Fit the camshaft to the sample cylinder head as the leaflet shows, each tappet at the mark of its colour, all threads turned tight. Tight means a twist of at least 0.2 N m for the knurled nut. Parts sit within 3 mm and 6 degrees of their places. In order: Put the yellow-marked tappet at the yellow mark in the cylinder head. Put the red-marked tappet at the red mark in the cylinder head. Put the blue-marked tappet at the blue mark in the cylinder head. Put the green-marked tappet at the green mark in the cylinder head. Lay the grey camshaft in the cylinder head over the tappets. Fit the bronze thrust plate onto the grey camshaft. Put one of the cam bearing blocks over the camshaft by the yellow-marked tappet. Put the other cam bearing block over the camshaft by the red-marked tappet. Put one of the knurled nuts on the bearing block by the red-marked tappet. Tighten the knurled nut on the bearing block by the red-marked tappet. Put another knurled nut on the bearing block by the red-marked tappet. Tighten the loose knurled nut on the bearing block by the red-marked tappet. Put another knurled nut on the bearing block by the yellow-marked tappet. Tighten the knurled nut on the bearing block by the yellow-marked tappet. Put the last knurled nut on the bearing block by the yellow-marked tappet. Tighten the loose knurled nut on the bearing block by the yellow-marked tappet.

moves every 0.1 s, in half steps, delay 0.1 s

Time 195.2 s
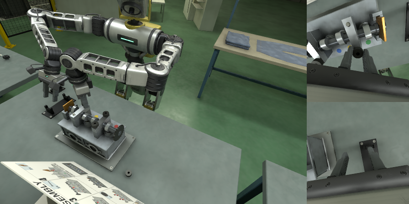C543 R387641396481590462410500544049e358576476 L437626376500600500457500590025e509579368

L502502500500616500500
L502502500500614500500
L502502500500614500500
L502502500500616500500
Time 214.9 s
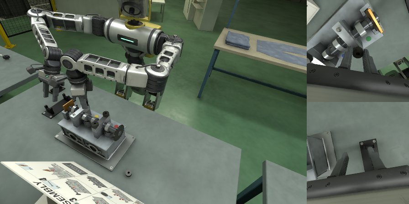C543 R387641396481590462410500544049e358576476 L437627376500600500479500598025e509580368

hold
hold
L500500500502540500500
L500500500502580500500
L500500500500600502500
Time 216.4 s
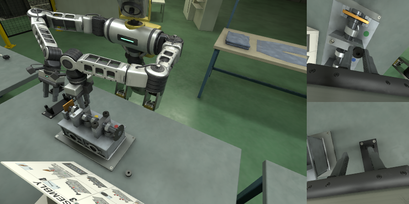C543 R387641396481590462410500544049e358576476 L437627376500600500534500594025e509581368

L500500500500568500500
L500500500500558500500
L500500500500544500500
L500500500500526500500
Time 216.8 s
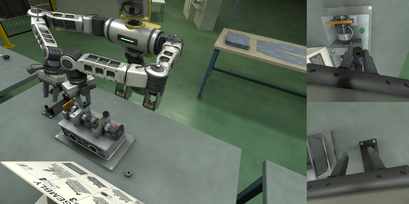C543 R387641396481590462410500544049e358576476 L437627376500600500572500569025e508581368

hold
hold
L500500500502502500511
hold
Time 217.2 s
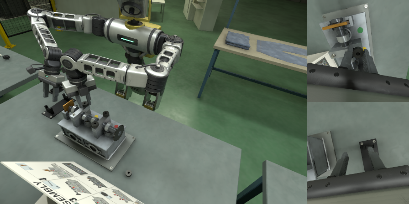C543 R387641396481590462410500544049e358576476 L437627376500600500579500561025e508581368

L502496499500498500500
L505468495498494500500
L514442485498484501500
L535444457494462507500
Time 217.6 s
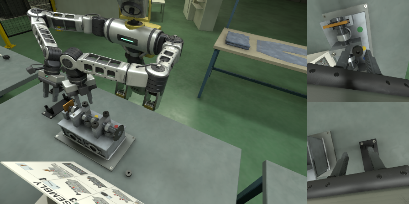C543 R387641396481591462410500544049e358576476 L438624375500600500579500562036e509579368

L557460433489440512503
L563476424486430517500
L558488427487428522500
L553496432488428526500
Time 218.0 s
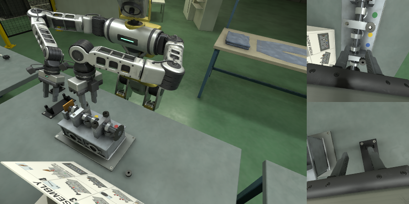C543 R387641396481590462410500544049e358576476 L448615363493599491547512587039e523575366

L550502436489428528503
L547506439493428529500
L547510441497428530500
L546514445501428529500
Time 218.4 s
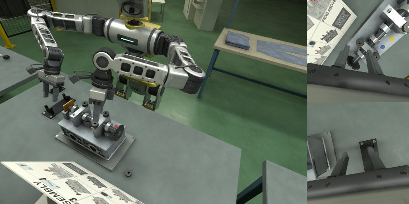C543 R387641396481590462410500544049e358576476 L460615348481595476491523597042e541578366

L545520447508428527500
L545526449515428524500
L546532451520428521503
L545538455525428516500
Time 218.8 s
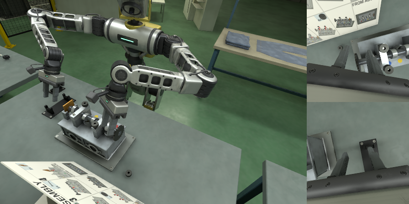C543 R387641396481590462410500544049e358576476 L470619337477592469437510577042e552583368

L545544459528430511500
L541552464530430505500
L538558468531428499500
L534566471531428497500
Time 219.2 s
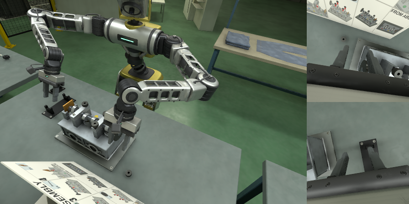C543 R387641396481590462410500544049e358576476 L480629327483596478406491532045e554587369

L530574476528428494500
L527586482525428491500e468522495
L522592487521432490500
L514586493512446493500
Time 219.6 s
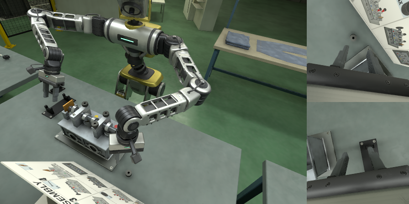C543 R387641396481590462410500544049e358576476 L487646322495600494403494475045e548592367

L507572497505462495500
L502540499
L500512500500496500500
L500500500
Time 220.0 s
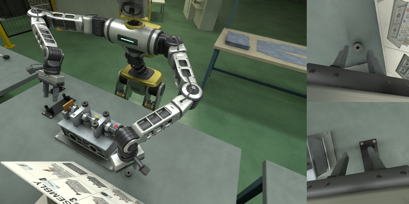C543 R387641396481590462410500544049e358576476 L488661321500600500415500447045e543598368

hold
L500502500
L501518502
L503534503
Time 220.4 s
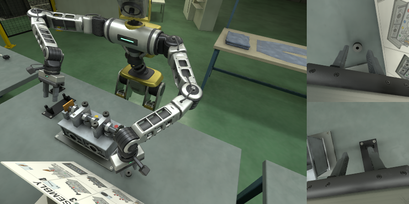C543 R387641396481590462410500544049e358576476 L488661321500600500415500447045e543598368

L502536500
L500526500500500500460
L500514500500500500460
L500504500500500500475
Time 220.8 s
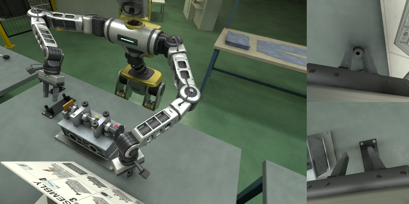C543 R387641396481590462410500544049e358576476 L489668321500600500415500447025e543601368

hold
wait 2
L500474500498498500500
L498440501498496501500
L489406502492492506500
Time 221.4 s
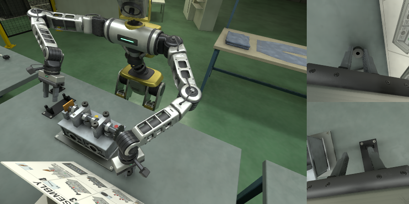C543 R387641396481591462410500544049e358576476 L489664321500600499416499446025e543600368

L482390506488490509500
L471384512482486516500
L459388519477484521500
L447394526474482525500
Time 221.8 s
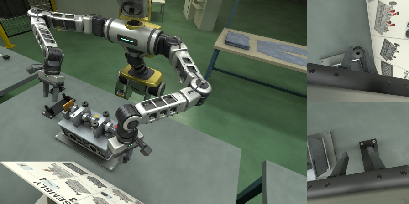C543 R387641396481591462410500544049e358576476 L484640323490599487422484440025e550592368

L437400532476482525500
L429410541485480519500
L421420549495480513500
L417432557507480504500
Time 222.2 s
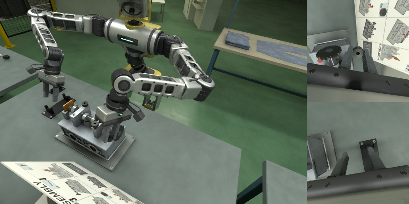C543 R387641396481590462410500544049e358576476 L469619331478593470436463433025e550586367

L415444564519482496500
L412460570527482488500
L409474573531482483500e368454510
L406490575531482481500e373450524
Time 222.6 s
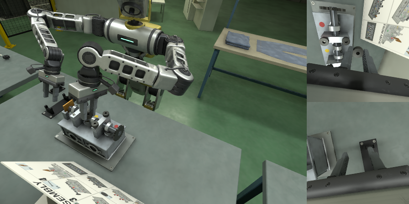C543 R387641396481590462410500544049e358576476 L450608346487597482445478420025e529579365

L409510573526484484500e386462533
L427542559517488490500e417490528
L448568539510490494500e448520519
L473570520507494497500
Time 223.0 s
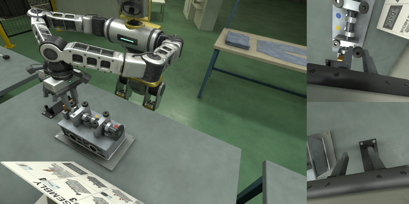C543 R386641396481590462410500544049e358576476 L432613360499600498453498412025e504572371

L492556506
L500530500
hold
L500500500
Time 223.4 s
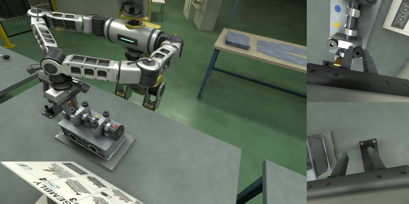C543 R387641396481591462410500544049e358576476 L430623361500600500455500411025e501577372

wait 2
L502502500
L500506500
L500508500
L500508500
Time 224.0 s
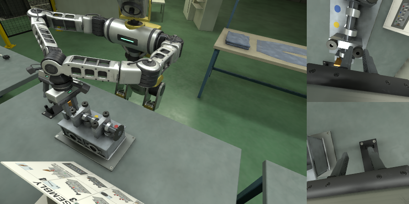C543 R387641396481590462410500544049e358576476 L430624361500600500455500411025e501578371

L500508500
L500508500
L500508500
hold
